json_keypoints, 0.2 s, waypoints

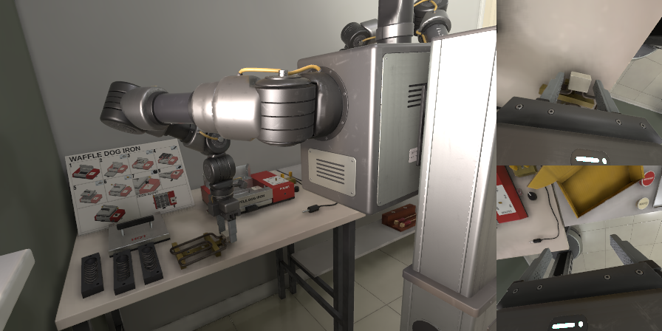R 450 -337 312, 0 0 -100, 0 -100 0, 110. L 388 258 30, 0 0 -100, -100 -7 0, 56. Base. Camera -311 540 452, 85 -45 -27, -49 -87 -9
{"right": {"points": [450.0, -337.6, 432.3, 450.0, -272.5, 312.4, 450.0, -402.5, 312.3]}, "left": {"points": [388.4, 258.2, 150.2, 350.3, 255.3, 30.2, 426.5, 260.8, 30.2]}, "base": [0.0, 0.0, 0.000]}

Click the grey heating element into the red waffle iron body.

{"right": {"points": [450.0, -337.7, 432.2, 450.0, -272.6, 312.3, 450.0, -402.6, 312.2]}, "left": {"points": [388.4, 258.3, 149.8, 370.4, 256.7, 29.8, 406.7, 259.4, 29.8]}}
